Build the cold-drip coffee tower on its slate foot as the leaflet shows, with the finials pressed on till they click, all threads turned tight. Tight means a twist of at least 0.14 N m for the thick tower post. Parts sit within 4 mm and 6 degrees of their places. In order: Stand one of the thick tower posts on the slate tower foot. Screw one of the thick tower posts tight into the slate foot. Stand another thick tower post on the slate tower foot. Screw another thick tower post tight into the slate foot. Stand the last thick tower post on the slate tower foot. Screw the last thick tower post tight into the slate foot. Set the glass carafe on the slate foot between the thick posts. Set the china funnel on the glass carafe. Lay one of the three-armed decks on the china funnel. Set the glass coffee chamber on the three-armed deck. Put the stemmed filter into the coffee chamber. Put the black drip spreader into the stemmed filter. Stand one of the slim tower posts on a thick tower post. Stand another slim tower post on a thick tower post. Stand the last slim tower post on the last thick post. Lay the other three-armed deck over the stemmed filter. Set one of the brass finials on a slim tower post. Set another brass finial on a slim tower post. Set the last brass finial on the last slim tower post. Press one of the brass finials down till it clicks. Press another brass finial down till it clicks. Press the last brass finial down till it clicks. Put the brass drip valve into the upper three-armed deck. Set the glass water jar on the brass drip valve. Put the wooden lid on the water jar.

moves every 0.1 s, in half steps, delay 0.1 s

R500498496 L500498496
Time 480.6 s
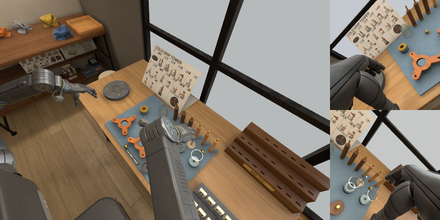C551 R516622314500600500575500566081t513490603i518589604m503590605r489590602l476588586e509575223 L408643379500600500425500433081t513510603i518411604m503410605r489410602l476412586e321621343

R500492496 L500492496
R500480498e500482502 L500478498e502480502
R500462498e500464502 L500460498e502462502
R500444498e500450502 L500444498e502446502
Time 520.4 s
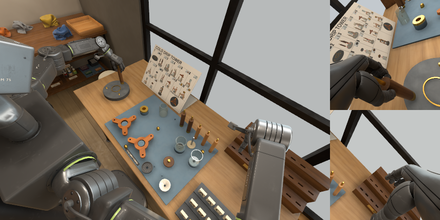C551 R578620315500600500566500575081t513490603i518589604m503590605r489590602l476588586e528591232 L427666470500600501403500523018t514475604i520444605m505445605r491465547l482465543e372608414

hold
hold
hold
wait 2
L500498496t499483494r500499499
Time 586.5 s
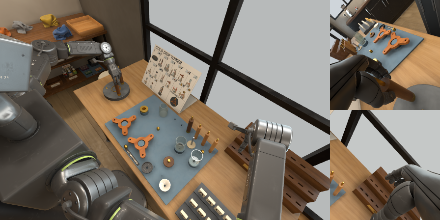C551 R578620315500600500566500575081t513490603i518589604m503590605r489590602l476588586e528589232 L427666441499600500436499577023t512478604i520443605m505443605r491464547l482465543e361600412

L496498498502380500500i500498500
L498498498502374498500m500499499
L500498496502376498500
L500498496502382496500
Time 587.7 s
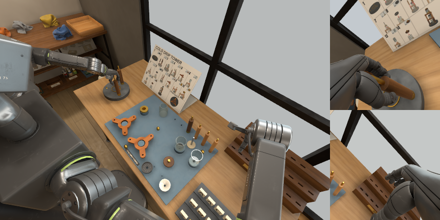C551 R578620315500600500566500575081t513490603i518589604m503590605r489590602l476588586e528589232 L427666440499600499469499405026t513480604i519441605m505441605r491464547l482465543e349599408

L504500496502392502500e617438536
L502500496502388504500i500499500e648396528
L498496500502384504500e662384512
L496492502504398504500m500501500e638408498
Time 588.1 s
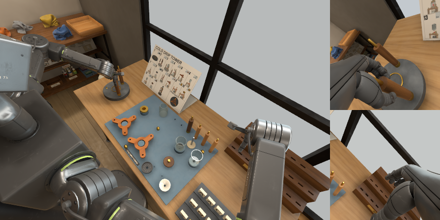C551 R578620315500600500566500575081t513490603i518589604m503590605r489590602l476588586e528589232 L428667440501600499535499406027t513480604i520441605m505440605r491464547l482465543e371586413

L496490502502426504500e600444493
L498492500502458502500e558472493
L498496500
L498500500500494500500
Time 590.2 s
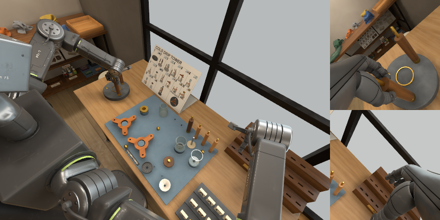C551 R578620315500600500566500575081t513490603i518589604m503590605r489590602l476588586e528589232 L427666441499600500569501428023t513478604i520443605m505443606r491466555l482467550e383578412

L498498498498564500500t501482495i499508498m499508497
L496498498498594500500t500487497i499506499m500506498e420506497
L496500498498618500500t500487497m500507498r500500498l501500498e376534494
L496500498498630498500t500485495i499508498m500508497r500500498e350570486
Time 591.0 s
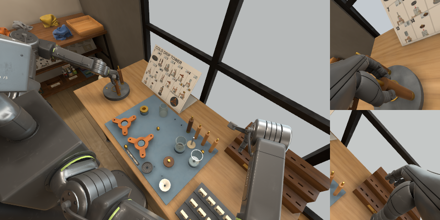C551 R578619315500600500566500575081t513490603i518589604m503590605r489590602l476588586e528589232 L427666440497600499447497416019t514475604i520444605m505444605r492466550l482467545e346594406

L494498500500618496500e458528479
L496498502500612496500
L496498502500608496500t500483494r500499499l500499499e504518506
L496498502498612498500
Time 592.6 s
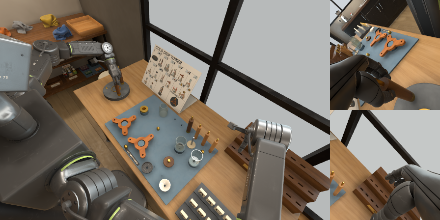C551 R578620315500600500566500575081t513490603i518589604m503590605r489590602l476588586e528589232 L427666441500600500450500586019t513476604i520444605m505444605r491464547l482465543e367600413

hold
hold
L498498500500496500500t499494499i500503499m500504499
L500498500500490500500t500501500i500501500m500501500
L498498498500478500500i500499500m500499500
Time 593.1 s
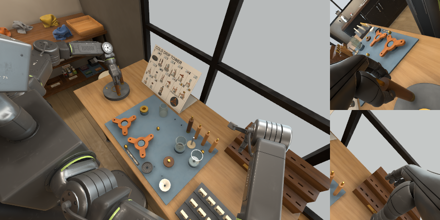C551 R578620315500600500566500575081t513490603i518589604m503590605r489590602l476588586e528589232 L427666441499600500449500586020t513476604i520444605m505443605r491464547l482465543e367600413

L498500498500460500500t500501500i499498500m500498500
L498500498502430500500t500502500i499498500m500498500e440492487
L496500498502402500500t500502500i500497500m500497500
L496498498502386500500t500502500m500498500
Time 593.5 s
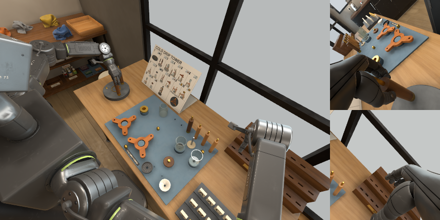C551 R578620315500600500566500575081t513490603i518589604m503590605r489590602l476588586e528589232 L427667441498600501426498567025t513479604i519441606m505441606r491464547l482465543e358599411

Re500498502 L496496496500380498500e416486465
Re502504504 L498498496502380498500t500501500r500500501l500500502
L500498496502380496500t500501500r501503503l500500503e440496471
L502498494502386496500
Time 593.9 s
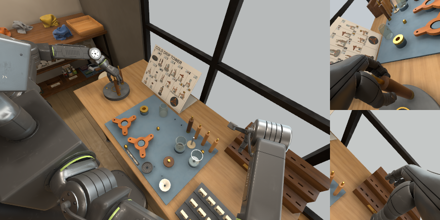C551 R578620315500600500566500575081t513490603i518589604m503590605r489590602l476588586e528589232 L426667441497600500400497493028t513480604i520439606m505440606r491464548l481465544e345597405

Re502500502 L502496494502390496500r500502502e470516482
L502496496502390496500r500500501l500501501
L500496500504384498500r500500502l500500501
L502496502504378498500l500500501
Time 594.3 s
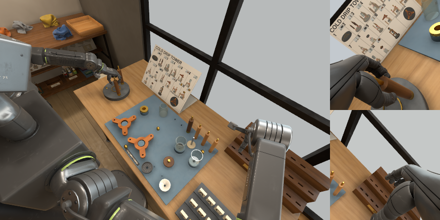C551 R578620315500600500566500575081t513490603i518589604m503590605r489590602l476588586e528589232 L426667440498600498426497433029t513481604i520439606m505439606r492466550l481466546e341599403

L502496502504376498500l500500501
Re500496502 L502496500504376500500t500501500r500500503l501501502e579492539
L502498498504376502500r500500503e601480543
Re502500502 L504500496502378502500r500500503l501501502e629434540
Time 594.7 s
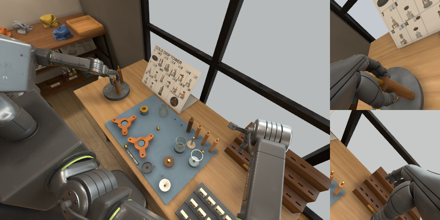C551 R578620315500600500566500575081t513490603i518589604m503590605r489590602l476588586e528589232 L427666440500600499491499400029t513481604i520439606m505439606r492467553l482466548e352599409

L500500498502380504500e654396530
L496494502504386504500e658388514
L492490506504394506500m500502499e644406498
L494490502504418504500l500501501e608442492
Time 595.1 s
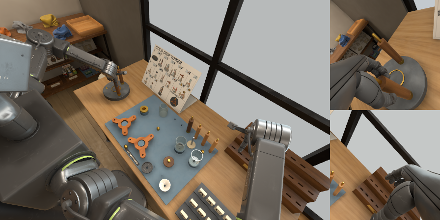C551 R578620315500600500566500575081t513490603i518589604m503590605r489590602l476588586e528589232 L428667440501600500556499417029t513481604i520439606m505439605r492467555l482467549e377582413

L496492502502452504500e566470493
L496496500
L496498500
hold
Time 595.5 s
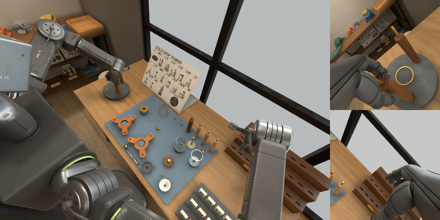C551 R578620315500600500566500575081t513490603i518589604m503590605r489590602l476588586e528589232 L427666440499600501572501431029t513481604i520439606m505440605r492467555l482468550e384579412

hold
Lt500496500i500506500m500504500
L498500498500502500500
L498500498500506500500i500506499m500504500
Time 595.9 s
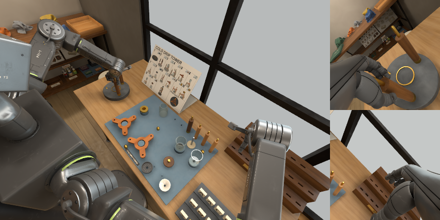C551 R578620315500600500566500575081t513490603i518589604m503590605r489590602l476588586e528589232 L427666440499600500572501431023t513479604i520443606m505443605r492467555l482468550e384579412

L498500500500512500500t500496500i500501499m500499500
L498500500498530500500t500497499i499504499m500502499
L498498498498552500500t500489497i499507498m500506498r500499498l500499498
L496498498498584500500t501482494i498511497m499510497r500500497l501500498
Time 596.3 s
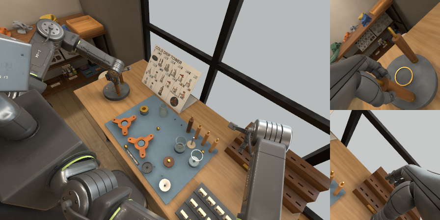C551 R578620315500600500566500575081t513490603i518589604m503590605r489590602l476588586e528589232 L427666441499600500560501420020t513477604i520445605m505444605r492466555l482467550e381578412

L496500498498610498500t501481494i499511497l501500498e394522495
L496500496498628498500i499511497r500500498l501500498e356556490
L496500496500634498500m500508497r500500498e342586480
L496500498500636498500i498511497m500509497r500500498l500500498e348594466
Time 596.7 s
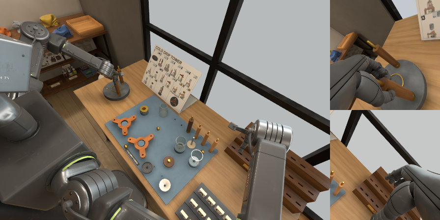C551 R578619315500600500566500575081t513490603i518589604m503590605r489590602l476588586e528589232 L427667440498600499483499401018t513475604i521446605m504444605r492466551l483467547e360585410

L494500498500634498500r500500498l500500498e375584460
L494500500500628498500e407562461
L494500500500622498500t501484495r500500498l500500498
L494500502500616496500e476522488
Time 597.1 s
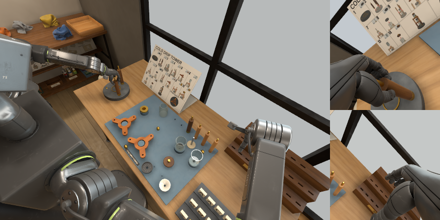C551 R578620315500600500566500575081t513490603i518589604m503590605r489590602l476588586e528589232 L427667440497600499425497434018t513475604i520445605m504444605r492467550l482467545e343596404

L494498504498610496500
Re500498500 L494500504498610496500t500485495i498510497m501509497r499499499l500499499e516520510
L496500504498618498500t499486495m501508497
L498500502498628496500
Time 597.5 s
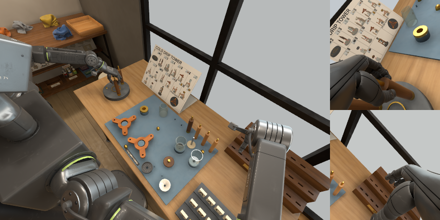C551 R578620314500600500566500575081t513490603i518589604m503590605r489590602l476588586e528589232 L427667440497600501400497496018t514475604i520444606m505444605r492466548l482466544e344599405

L500500502496634496500t498487496r500499499l500499499
L500500502496634496500e607514543
L500498500496622498500t498486496r500499499
L500498500496604500500e604492529
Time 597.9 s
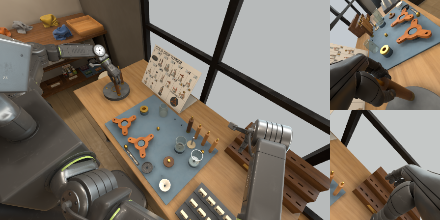C551 R578620315500600500566500575081t513490603i518589604m503590605r489590602l476588586e528589232 L427667441499600501427499568018t514475604i520445605m505444605r492465547l482465543e359602411

L500498500498566500500
hold
L498498500500510500500
hold
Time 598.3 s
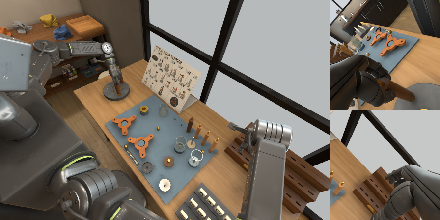C551 R578620315500600500566500575081t513490603i518589604m503590605r489590602l476588586e528589232 L427667441500600500449500586019t513476604i520445605m505444605r492465547l482465543e367601413

hold
L500498500500496500500t499490497i499507498m500506498r500499500
L500498500500490500500t500497499i500502499m500502499r500499500
L500498500500476500500t500501500i500499500m500499500r500501500
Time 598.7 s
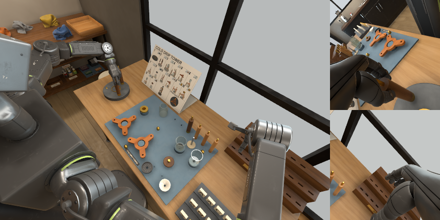C551 R578620315500600500566500575081t513490603i518589604m503590605r489590602l476588586e528589232 L427667441499600500448499586019t513476604i520445605m505444605r492464547l482465543e367601413

L498498500500458500500t500501500i500499500m500499500r500501500
L498500500500426500500t500502500i499498500m500498500e438490485
L496500498500398500500t500502500i499498500m500498500
L496498496500378500500t500503500i499498500m500497500
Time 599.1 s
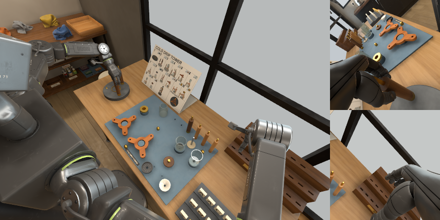C551 R578620315500600500566500575081t513490603i518589604m503590605r489590602l476588586e528589232 L427667441498600500415498553025t513479604i520441606m505441605r492465547l482465543e358599411

L496498496502372498500i500498500m500499500
L498498496502376498500
L500498496502384496500
L502498494502390496500e460506481
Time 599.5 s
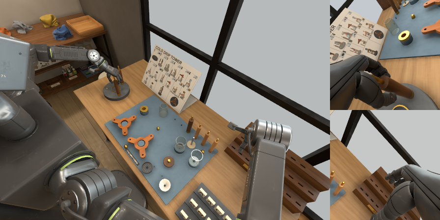C551 R578619315500600500566500575081t513490603i518589604m503590605r489590602l476588586e528589232 L426667441497600500401497490028t513480604i520439606m505440605r492465547l482465543e344598405

L502498494502394496500i500501500
L502496496502392498500r500500501l500500501
L502494498504384498500r500501503l501502502
L502496500504376498500
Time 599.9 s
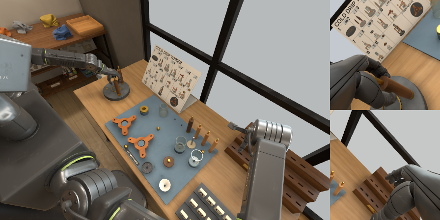C551 R578619315500600500566500575081t513490603i518589604m503590605r489590602l476588586e528589232 L426667440498600499434497425028t513481604i520440606m505440605r492466549l482466544e342599404

L502496500504370498500r500500503l500501502
L502498502504370498500r500500502l500500501e585500539
Re500498502 L504500498502372500500t500501500l500500503e609474544
L504502496502374502500r500500502e641420540
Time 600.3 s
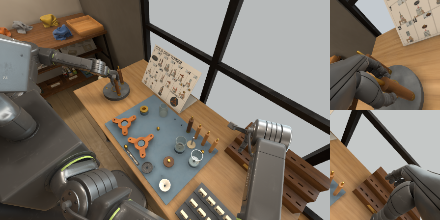C551 R578620315500600500566500575081t513490603i518589604m503590605r489590602l476588586e528589232 L427667440501600499496499400028t513481604i520440606m505440605r492466551l482467546e354598409

L500498498502374504500l500500503e668384526
L494492504504376506500r500500502e668384508
L492488504504400506500r500500502e634418494
L494490500502430504500l500500501e592452491
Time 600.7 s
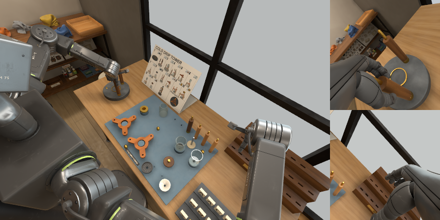C551 R579620315500600500566500575081t513490603i518589604m503590605r489590602l476588586e528589232 L428667440500600500566500425029t513481604i520440606m505440605r492466554l482467549e379581412

L494496498500462504500r500500502
L496498500
Ll501500501
hold
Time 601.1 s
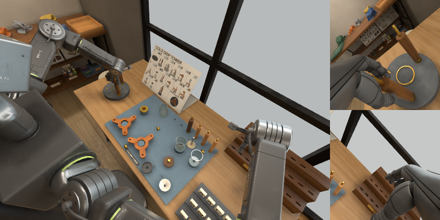C551 R578620315500600500566500575081t513490603i518589604m503590605r489590602l476588586e528589232 L427666440499600500574501433029t513481604i520440606m505440605r492466555l482467550e385578412

L498498498500500500500
hold
Lt500498500i500505499m500503500
Lt500496500i500506499m500505500
L498500500500504500500
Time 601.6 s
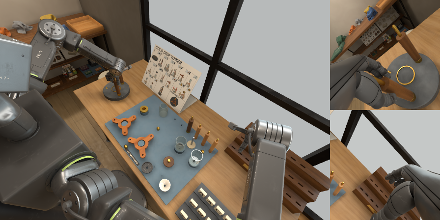C551 R578620315500600500566500575081t513490603i518589604m503590605r489590602l476588586e528589232 L427666440499600500574501433025t513480604i520443605m505442605r492466555l482467550e385578412

L498500500500508500500t500496500i499500500m500502500
L498500498500514500500t500499500i499500500
L498500498500528500500t500493498i499504499m500504498r500500499l500500499
L498500498500548500500t501486496i499509498m500508497r500500497l500500498
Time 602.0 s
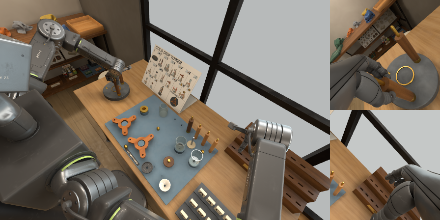C551 R578620315500600500566500575081t513490603i518589604m503590605r489590602l476588586e528589232 L427666440499600500568501427022t513477604i520443605m505444605r492466555l482467550e384578412

L498500498498578500500t501481494i499511497m500510496
L496500498498602500500l501500498e404518499
L498500496498616498500i499511497m500510497r500500498l501500498e368550496
L498500496498620498500r500500498e348578486
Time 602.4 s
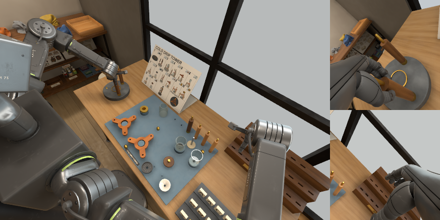C551 R578620315500600500566500575081t513490603i518589604m503590605r489590602l476588586e528589232 L427667440499600499512499401018t513475604i520444605m505444605r492466552l483467547e369580411

L498500498500622498500r500500498l500500498e354590474
L496500498500622498500m500511496r500500498l500500498e371588464
L496500498500622498500e395576461
L496500498500622498500i498510497r500500498l500500498
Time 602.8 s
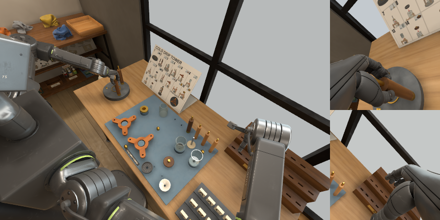C551 R578619315500600500566500575081t513490603i518589604m503590605r489590602l476588586e528589232 L427667440498600499442498419018t512475604i521445605m505444605r492466550l483467545e347595406

L496500500498618498500
L496500500498612496500
L496500500498608496500m500510496r499499499l500499499e502510504
L496500502498608496500
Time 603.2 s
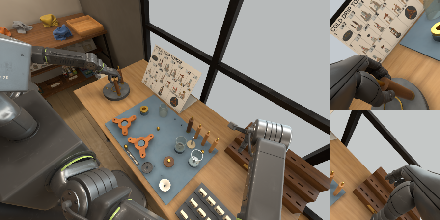C551 R578620315500600500566500575081t513490603i518589604m503590605r489590602l476588586e528589232 L427667440497600500406498466018t513475604i520445605m505445605r492466548l482467544e342598404

L498500500498612498500
L498500500498616498500
L500500500496620498500r500499499l500499500
L500500498496622498500e595508539
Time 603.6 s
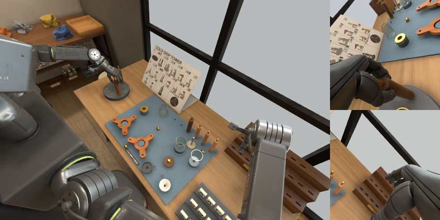C551 R578620315500600500566500575081t513490603i518589604m503590605r489590602l476588586e528589232 L427667441498600501406498534018t513475604i520444605m505445605r491465548l482466543e350600408

L500500498496616498500
L500500498496606500500e602502529
L498500498496578500500e580494519
L498498498
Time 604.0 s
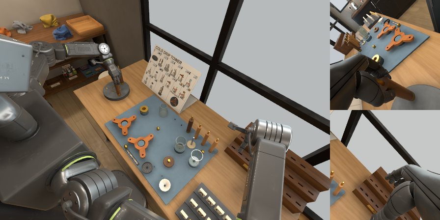C551 R578620315500600500566500575081t513490603i518589604m503590605r489590602l476588586e528589232 L427667441500600500447500585018t513476604i520445605m505445605r491465547l482465543e366601413

hold
L498498498500504502500
hold
Lt500484494m500509497r500499499
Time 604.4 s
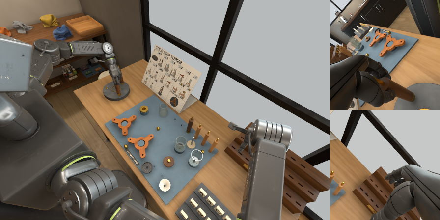C551 R578620315500600500566500575081t513490603i518589604m503590605r489590602l476588586e528589232 L427667441499600500451499587018t513476604i520445605m505445605r491465547l482465543e368600414

L498500498500498500500t500492498i499505499m500504499
L498500498500494500500t501500500i500499500m500499500r500501500
L498498498500482500500t500501500r500501500
L498498498500468500500t500501500i500498500m500498500
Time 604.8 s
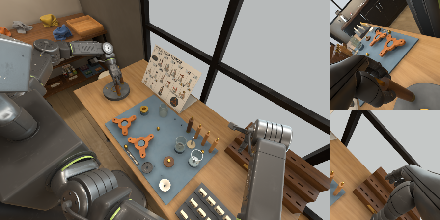C551 R578620315500600500566500575081t513490603i518589604m503590605r489590602l476588586e528589232 L427667441499600500447499585021t513478604i520444605m504444605r492465547l482465543e368600413

L496500498502440498500t500501500i500498500m500498500
L496500498502410498500t500502500i500497500m500497500
Re502498504 L496498498502386498500m500498500e408488469
L496498496500376498500t500502500i500499500r500500501l500500501
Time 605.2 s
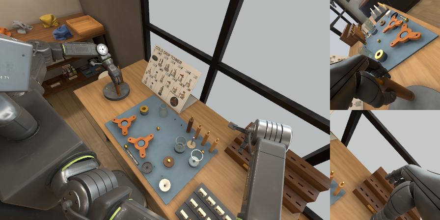C551 R578620315500600500566500575081t513490603i518589604m503590605r489590602l476588586e528589232 L427667441498600501415498552026t513479604i520441605m504441605r492465547l482465543e355599410

L498498496500376498500r500501503l500501503
L498498496502382498500
L500498496502386498500t500501500m501500500e454500477
L502496496502392496500r500500502l500500501e464512483
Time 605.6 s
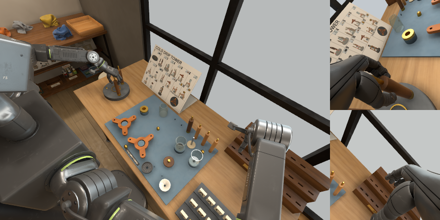C551 R578620315500600500566500575081t513490603i518589604m503590605r489590602l476588586e528589232 L426667441497600500402497482028t513480604i520440605m505440605r492466550l481466546e343597405

Re502502502 L502498496502394496500l500500501e480522488
L502496498504388496500
L502496500504380498500r500500502l501500501
L502496500504374498500
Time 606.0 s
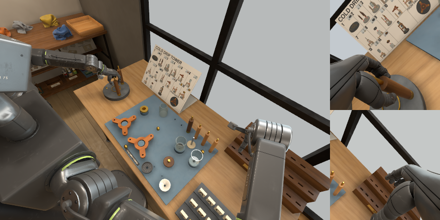C551 R578620315500600500566500575081t513490603i518589604m503590605r489590602l476588586e528590232 L426667440498600498434498425028t513481604i520440605m505440605r492466552l481466547e342600404

L502496500504372500500e573498539
L502498500504380500500l500501501
Re500500500 L502498498504392502500r500500501l500501502e599472539
L502502496502398502500r500500502e620426534
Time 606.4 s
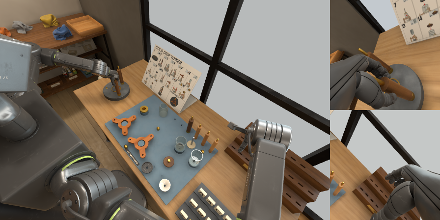C551 R578620315500600500566500575081t513490603i518589604m503590605r489590602l476588586e528590232 L427667440500600499500499400028t513481604i520440605m505440605r492466553l482467548e354599410

L500498498502392504500e650384524
L494494504502384504500e662380508
L492490504502386506500e648408494
L494490502502404504500i499500500e618442488
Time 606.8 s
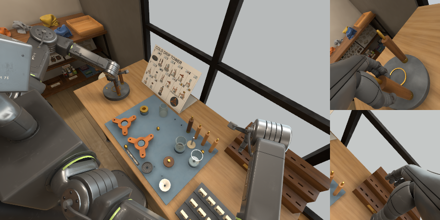C551 R578620315500600500566500575081t513490603i518589604m503590605r489590602l476588586e528590232 L427667440501600499561499421028t513481604i520440605m505440605r492466555l482467549e379582412

L496492500502440504500l500500501e574472491
hold
Lr500500501
hold
